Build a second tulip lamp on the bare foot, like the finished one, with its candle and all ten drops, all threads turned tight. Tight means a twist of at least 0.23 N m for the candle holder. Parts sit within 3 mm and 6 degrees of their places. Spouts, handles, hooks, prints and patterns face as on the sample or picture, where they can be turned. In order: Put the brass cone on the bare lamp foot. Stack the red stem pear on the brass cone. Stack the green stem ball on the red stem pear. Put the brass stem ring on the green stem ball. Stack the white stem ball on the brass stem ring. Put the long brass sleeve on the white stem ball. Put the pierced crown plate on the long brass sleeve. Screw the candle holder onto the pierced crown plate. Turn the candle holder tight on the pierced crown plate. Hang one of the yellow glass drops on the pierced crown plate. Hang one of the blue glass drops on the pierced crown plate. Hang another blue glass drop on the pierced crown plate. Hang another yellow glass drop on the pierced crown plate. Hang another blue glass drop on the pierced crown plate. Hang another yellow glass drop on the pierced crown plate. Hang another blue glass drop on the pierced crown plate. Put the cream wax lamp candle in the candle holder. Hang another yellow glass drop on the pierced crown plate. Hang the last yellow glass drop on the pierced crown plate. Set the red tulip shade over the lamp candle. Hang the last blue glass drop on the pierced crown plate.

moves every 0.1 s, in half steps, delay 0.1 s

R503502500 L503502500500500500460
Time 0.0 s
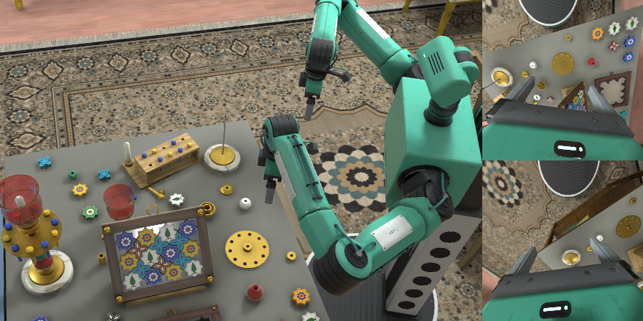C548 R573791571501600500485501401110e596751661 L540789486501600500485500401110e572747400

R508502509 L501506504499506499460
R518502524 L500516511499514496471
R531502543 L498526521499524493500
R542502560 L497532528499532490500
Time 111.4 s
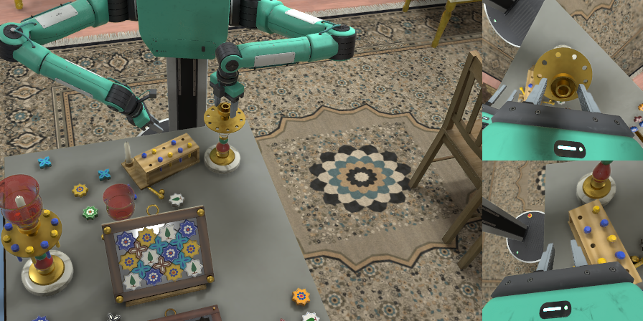C548 R450843590552582524541500409034e337771606 L507808579500600500580500440063e595754610

L499500501500394500500
L499500501499396501500e496480504
L500502503499394501500
L500502503500394500500
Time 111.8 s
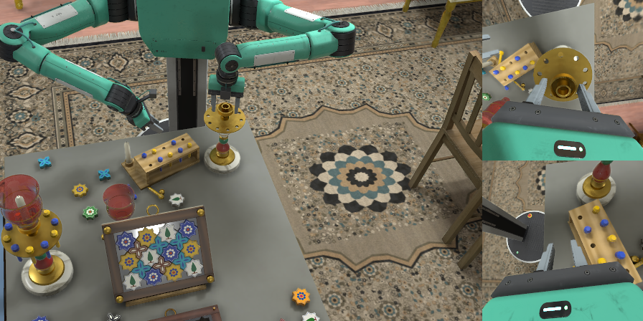C548 R450843590552582524541500409034e337771606 L507808579500600500599500514063e594751611

L499500501500396500500e496478504
L499500501499392501500
L500500503499394501500e496478507
L500502503500396500500
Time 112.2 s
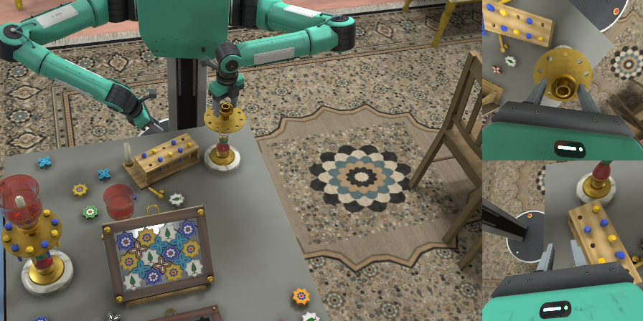C548 R450843590553582524541500409034e337772606 L507808579500600500560500580063e594747612

L499502501500394500500e496478504
L499502501499394501500
L500500503499394501500e496476507
L500500503499396501500
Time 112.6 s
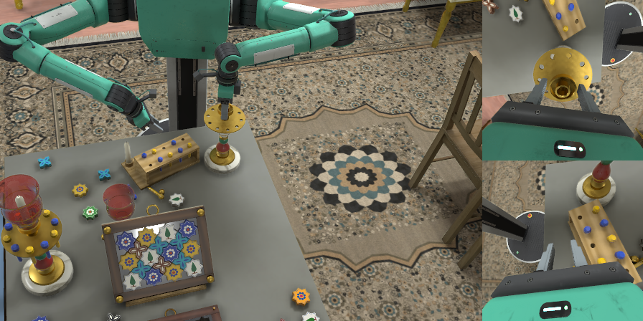C548 R450843590553582524541500409034e337771606 L507808579500600500485500599063e593742613

L499502501499396501500e493474507
L499502501500394500500
L500500503500392500500
L500500503499392501500e493474510
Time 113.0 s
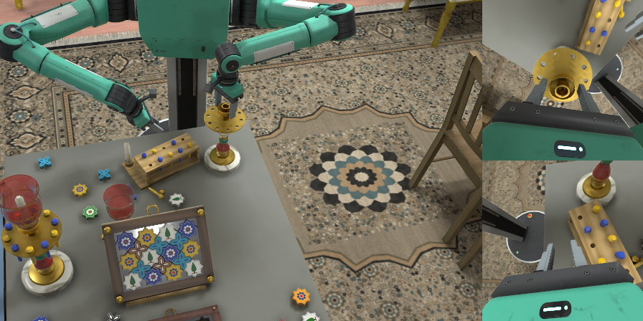C548 R450843590553582524541500409034e337771606 L507808579500600500414500551063e591738615

L500502503499394501500
L499500501499394501500
L499500501500396500500e489470508
L499502501500394500500
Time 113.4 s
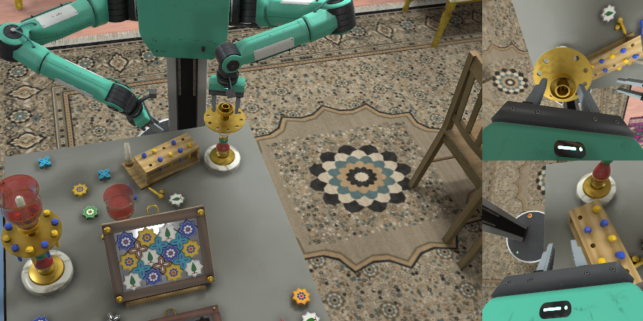C548 R450843590552582524541500409034e337771606 L507808579500600499401500485063e590732617

L500500503500394500500
L500500503499394501500e486468511
L500502503499394501500
L499502501499402501500
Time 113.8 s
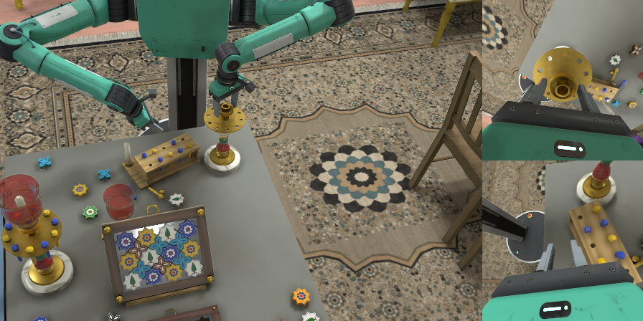C548 R450843590552582524541500409034e337771606 L508808579500600499441500419063e587726619

L499500501500420500500
L500500503500444500500e486478508
L500502503500474500500
hold
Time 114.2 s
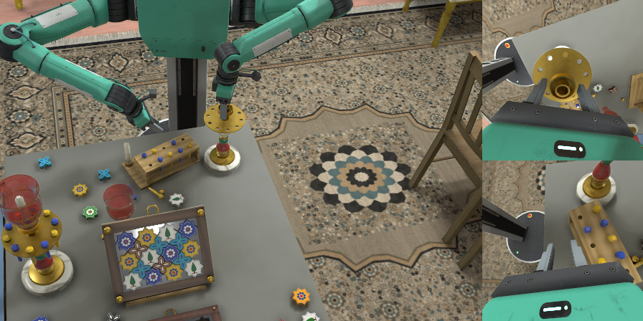C548 R450843590552582524541500409034e337771606 L507808579500600500489500401063e585722620

hold
L499502501500502500493
hold
L500500503
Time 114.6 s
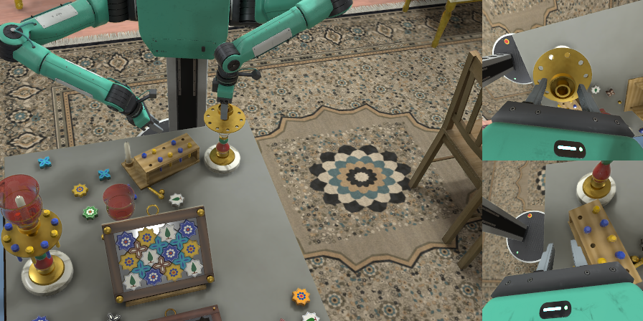C548 R450843590553582524541500409034e337771606 L507808579500600500489500401056e584722620

L500500503500500500493
hold
L500502503500500500493
hold
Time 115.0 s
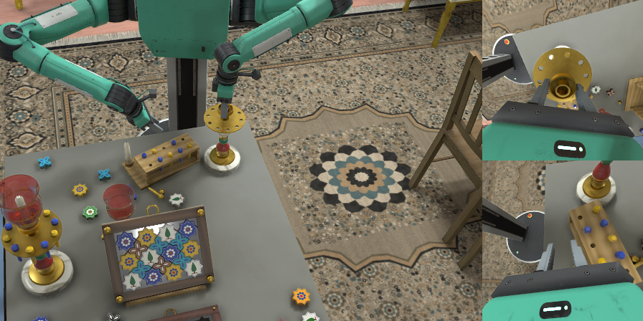C548 R450843590553582524541500409034e337771606 L507808579500600500489500401053e585722620

L500502503500500500493
L500504503500508500500
L500506503500524500500
L500508503500550500500
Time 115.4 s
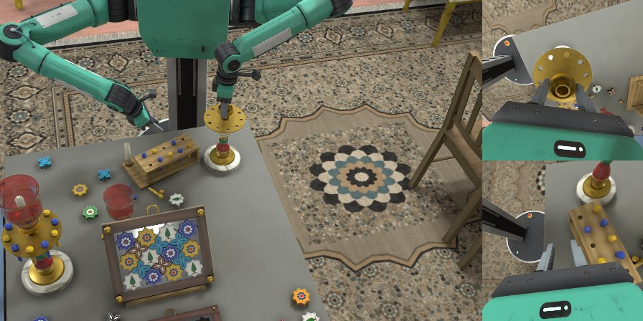C548 R450843590553582524541500409034e337771606 L507808579500600500477500403052e585723620

L500510503500580500500
L500510503500600500500
L499510501501606499500e510528487
L499508501500606497500e509524489
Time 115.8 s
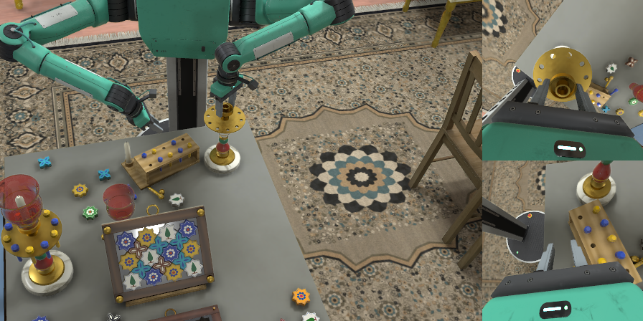C548 R450843590552582524541500409034e337772606 L507808579499600500424499434052e588729618

L499508501500608497500e509526489
L499508501500606497500e507526487
L499508501500608497500e509526489
L499508501500610497500e504524487
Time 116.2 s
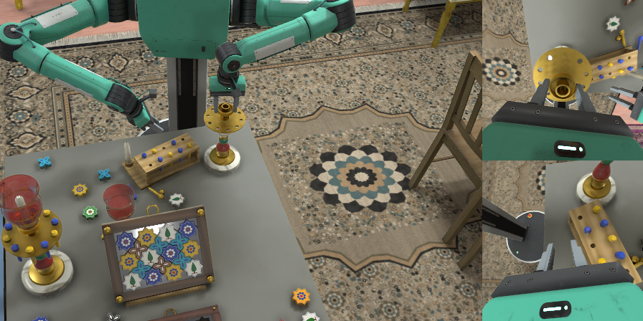C548 R451843590552582524541500409034e337771606 L508808579499600500401499517052e591735616

L499508501500610497500e503522489
L499508501499608496500e503522489
L499508501499608496500e504522490
L499508501497606497500e502520490
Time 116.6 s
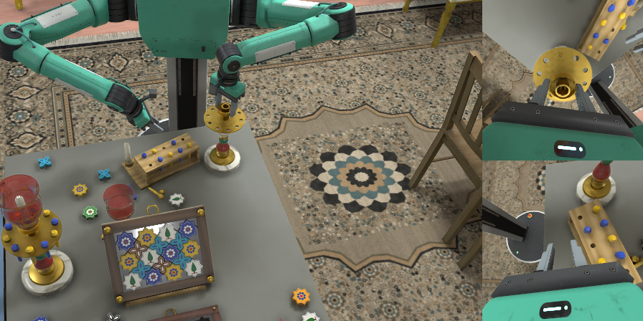C548 R451843590552582524541500409034e337772606 L508808579499600501443499582052e593740615

L497508503497608497500e499518490
L497508503497606497500e499518490
L497508503497610497500e500518492
L497508503497608497500e500518492
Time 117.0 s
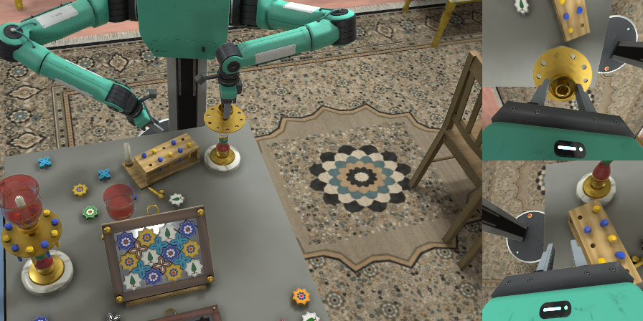C548 R451843590552582524541500409034e337772606 L508808579499600501518499598052e594744613

L497508503496608499500e500518492
L497508503496608499500e501518493
L497508503496608499500e501518493
L497508503497608500500e503518494
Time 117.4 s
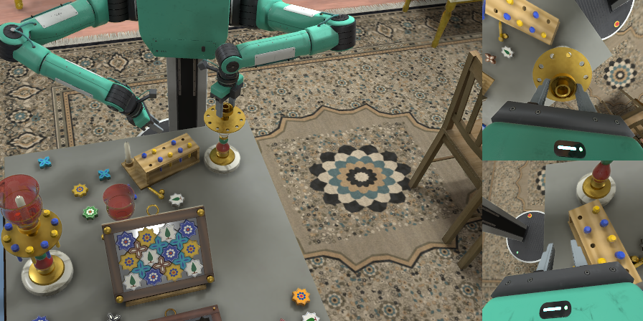C548 R450843590552582524541500409034e337771606 L508808579500600501576499565052e594748612

L497508503497608500500e503518494
L497508503497608500500e501518496
L497508503499608501500e503516497
L497508503499608501500
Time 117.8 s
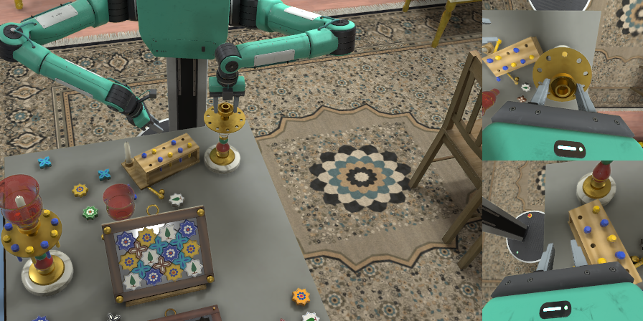C548 R450843590552582524541500409034e337772606 L508809579500600500598500481052e594752611

L497508503499608501500
L497508503500598500500
L499508504500584500500e500510497
L499508504500556500500
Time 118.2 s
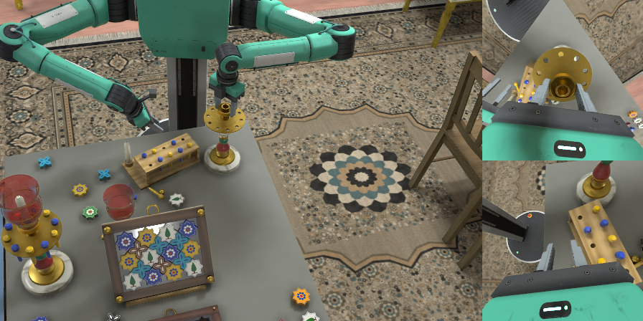C548 R450843590552582524541500409034e337771606 L508809579500600500570500429052e595755610

L499508504500526500500
hold
L499508504500502500500
hold
L499508504500502500511
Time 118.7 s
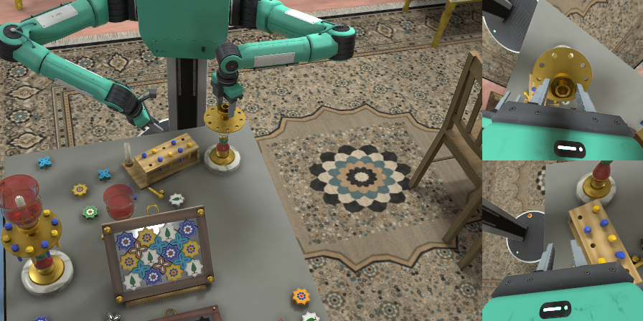C548 R450843590553582524541500409034e337771606 L508809579500600500562500421052e595756610

hold
hold
L499500501
L499498501500490500500
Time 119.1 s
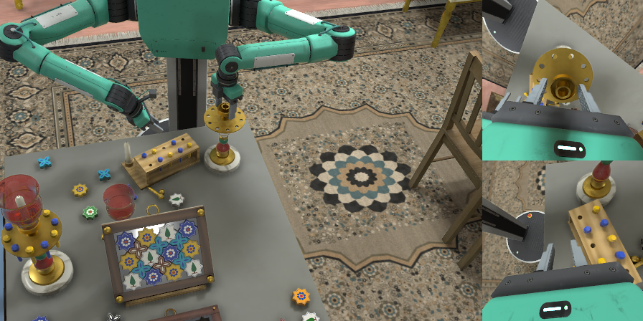C548 R450843590552582524541500409034e337771606 L508809579500600500562500421063e595756610

L499496501500476500500
L499496501500450500500
L499498501499420501500e499482504
L500500503499402501500
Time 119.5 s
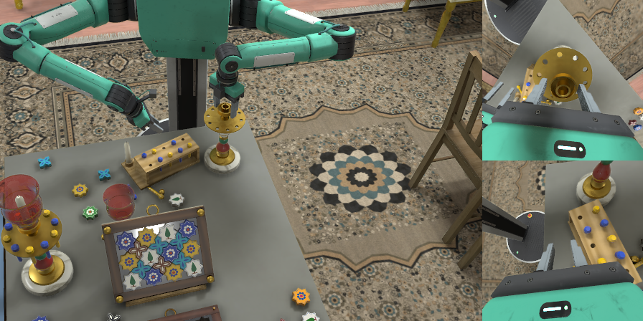C548 R450843590552582524541500409034e337771606 L507809579500600500585500448063e595754610

L500502503500396500500
L499502501500396500500e499480504
L499502501499396501500
L500500503499396501500
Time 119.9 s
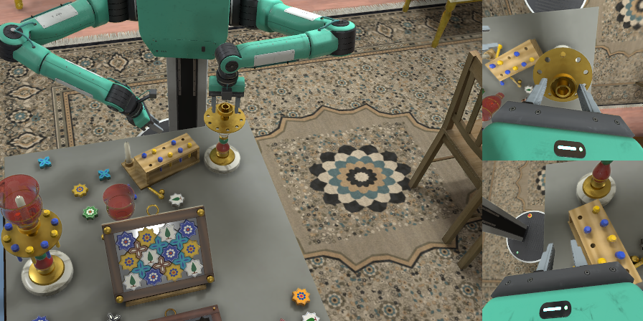C548 R450843590553582524541500409034e337771606 L507809579500600500597500523063e594751611

L500500503500398500500e496480504
L499502501500398500500
L499502501499394501500e494478506
L499502504499396501500
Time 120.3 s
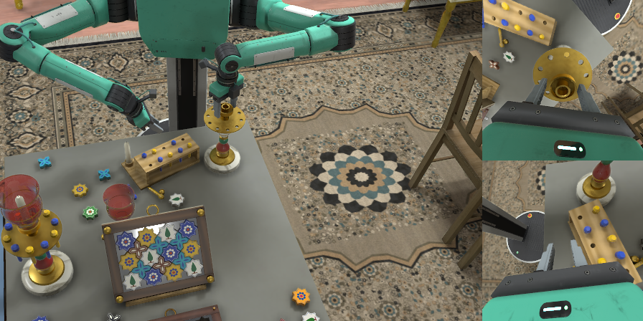C548 R450843590553582524541500409034e337772606 L507809579500600500545500589063e594747612

L500500503499396501500e499478507
L499500501499396501500
L499500501501396501500e494476506
L500502503501396501500
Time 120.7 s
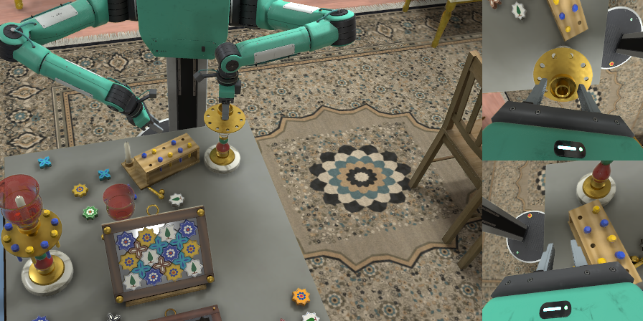C548 R450843590553582524541500409034e337771606 L507809579500600500479500598063e593742613

L500502503499396501500
L499502501497394500500e489474506
L499500501500394500500
L499500501500394500500
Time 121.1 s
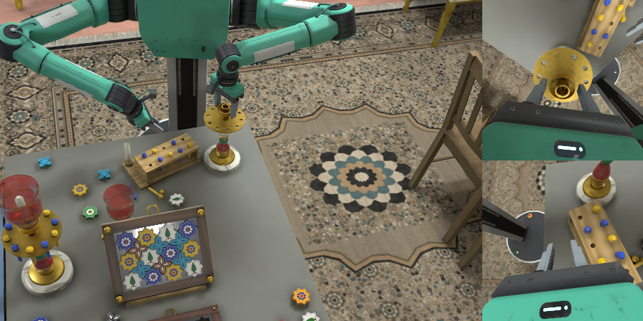C548 R450843590552582524541500409034e337771606 L507809579500600500417500555063e591738615

L500502503500396500500e491474508
L500502503499396501500
L500500503499396501500
L500500503500396500500e486470508
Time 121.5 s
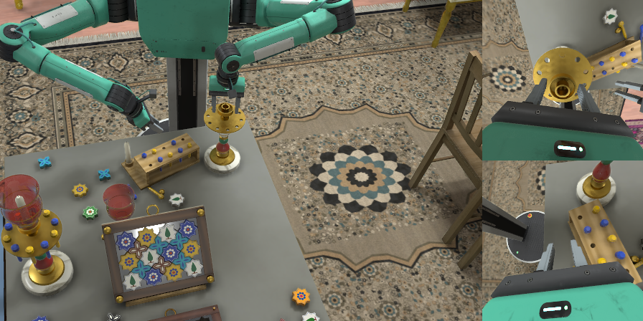C548 R450843590552582524541500409034e337772606 L508809579500600500404500471063e590733617

L499500501500396500500
L499502501499396501500
L500502503499398501500e484468510
L500500503500406500500
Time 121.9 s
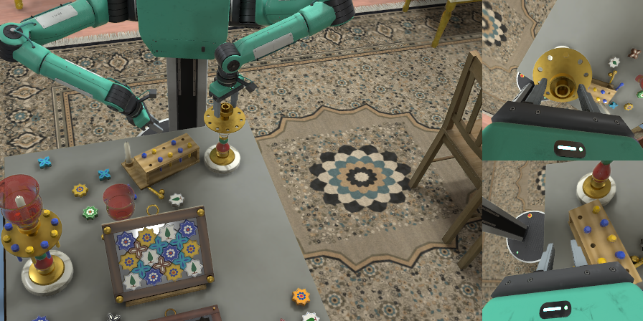C548 R450843590552582524541500409034e337771606 L508809579500600499451499413063e587727619

L497500503500420500500
L499502501500444500500
L500502503500474500500
hold
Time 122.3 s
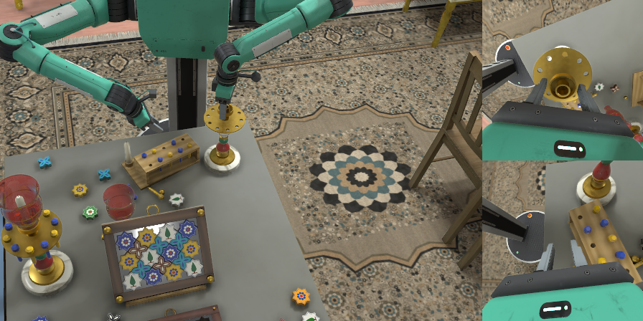C548 R450843590553582524541500409034e337771606 L507809579500600500483500402063e585723620

hold
L499500501500502500493
hold
L500502503500500500493
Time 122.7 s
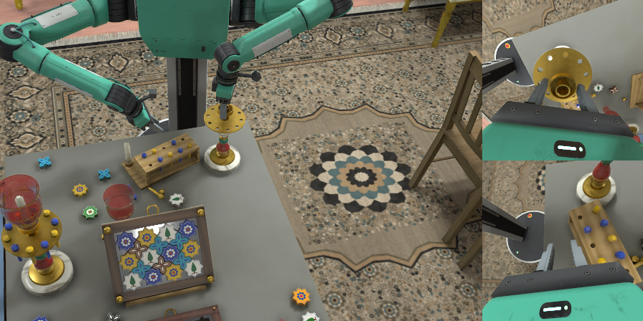C548 R450843590553582524541500409034e337771606 L507809579500600500482500402056e585723620

L500502503500500500493
L500502503500500500493
hold
L500506503500508500493
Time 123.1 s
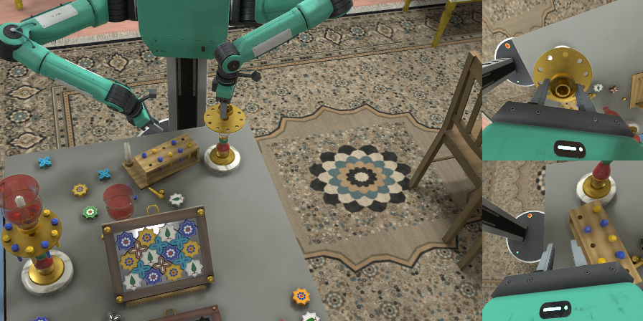C548 R450843590553582524541500409034e337771606 L507809579500600500482500402052e585723620

L500514503500524500500
L500518503500550500500
L500518503500578500500e509524489
L500518503500594500500e509528489
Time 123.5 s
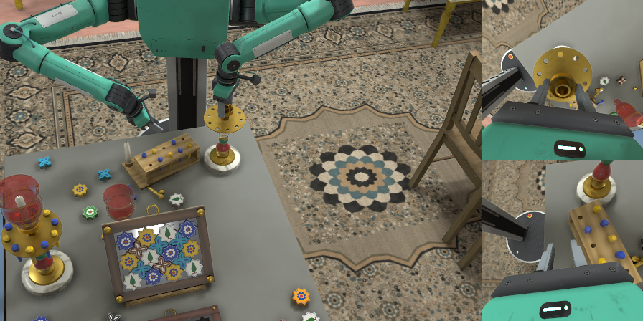C548 R450843590553582524541500409034e337771606 L507809579500600500449500414052e587726619

L500518503500600500500e510532487
L499518501501600499500e511532486
L499518501500600497500e509530486
L499518501500602497500e509530486
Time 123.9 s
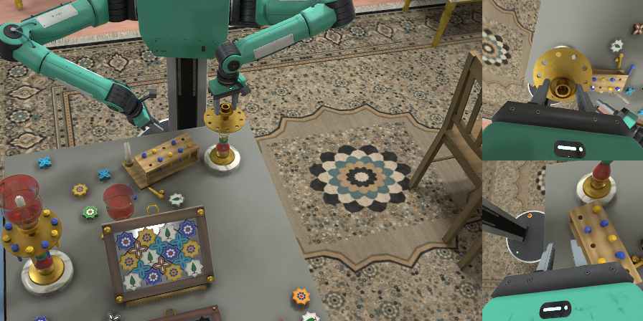C548 R451843590552582524541500409034e337772606 L507809579499600500405499469052e589732617

L499518501500604497500e507528487
L499518501500602497500e504526487
L499518501500600497500e506524489
L499518501500602497500e502524487
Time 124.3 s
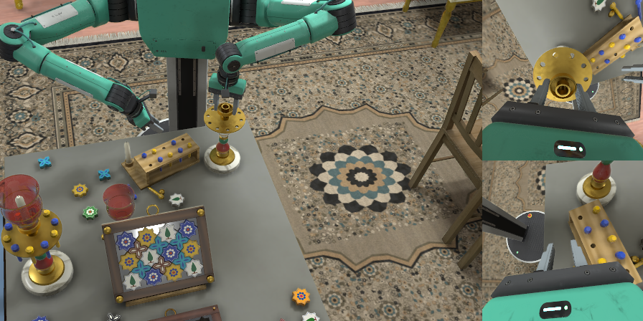C548 R451843590552582524541500409034e337772606 L508809579499600500414499551052e592737616

L499518501499602496500e502522487
L499518501497602497500e500522489
L499518501497602497500e500522489
L496518501497596497500e500520489
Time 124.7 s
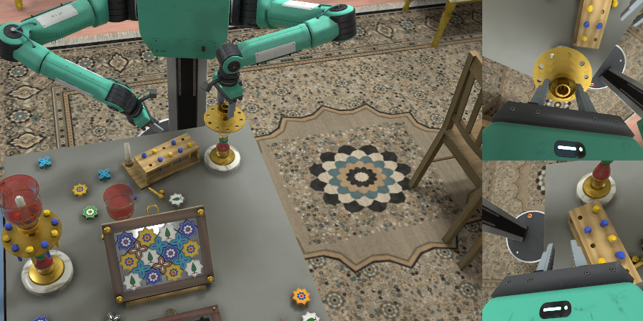C548 R450843590552582524541500409034e337772606 L508809579499600501462499593052e593742614

L496518501497582497500e499516490
L496518501497556497500
L497518503497528497500
hold
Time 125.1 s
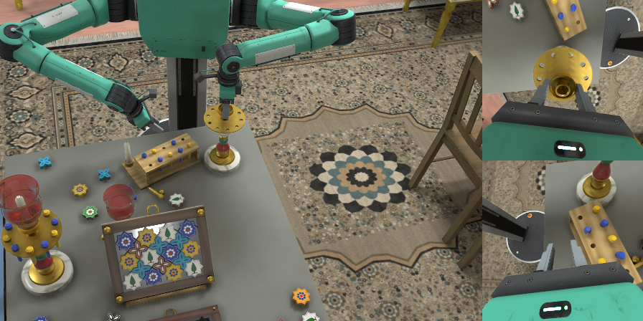C548 R451843590552582524541500409034e337772606 L508809579500600501503499600052e593744613

hold
L497510503
L497504503497502500513
L497502503
hold
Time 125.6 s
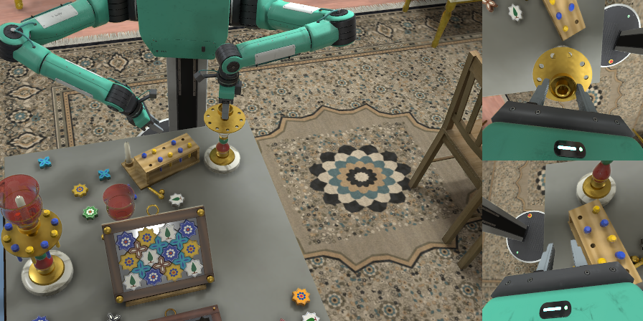C548 R450843590552582524541500409034e337772606 L508809579499600501503499600065e593744613

hold
hold
hold
hold
hold
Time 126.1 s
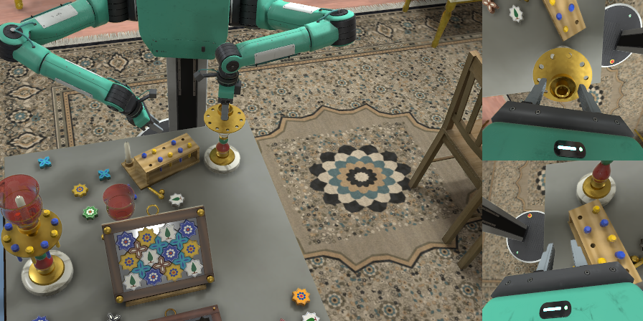C548 R450843590553582524541500409034e337771606 L508809579500600500504500600065e593744613

hold
L500504503
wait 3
L499500501499500499497
L499500501499498499500
